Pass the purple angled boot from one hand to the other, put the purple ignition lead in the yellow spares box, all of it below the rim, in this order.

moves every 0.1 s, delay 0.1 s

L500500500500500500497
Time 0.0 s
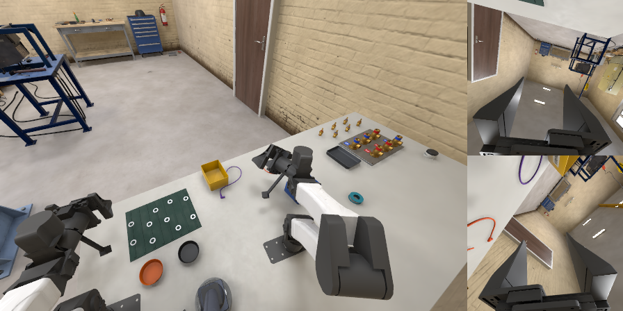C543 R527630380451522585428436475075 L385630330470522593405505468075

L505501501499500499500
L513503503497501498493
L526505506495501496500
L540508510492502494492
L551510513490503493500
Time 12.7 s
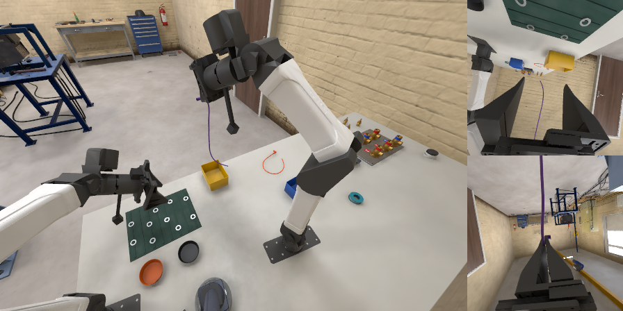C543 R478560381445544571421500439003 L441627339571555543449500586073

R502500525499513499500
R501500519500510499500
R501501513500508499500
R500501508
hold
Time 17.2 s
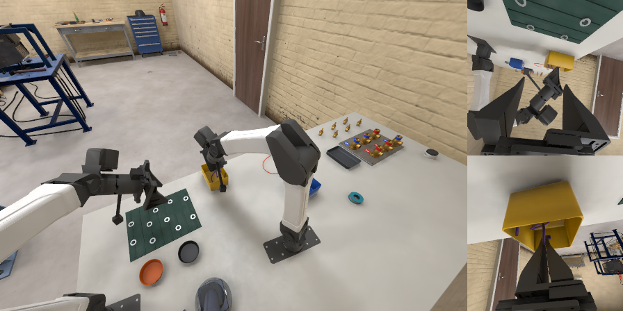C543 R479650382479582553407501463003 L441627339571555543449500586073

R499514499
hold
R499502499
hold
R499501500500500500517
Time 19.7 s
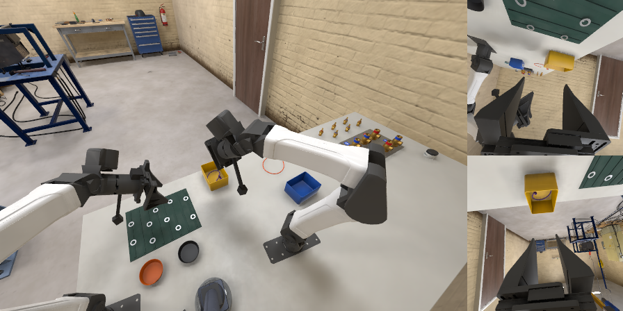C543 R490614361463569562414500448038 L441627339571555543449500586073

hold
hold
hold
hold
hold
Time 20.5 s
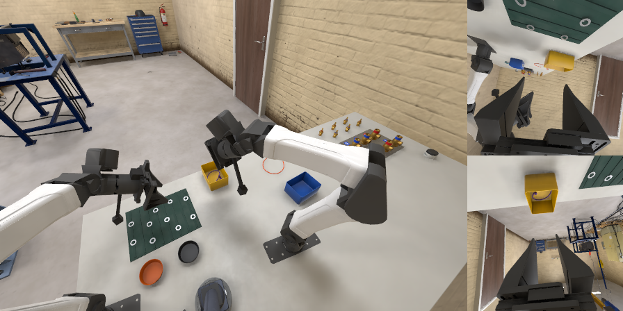C543 R490614361463569562414500448038 L441627339571555543449500586073

done
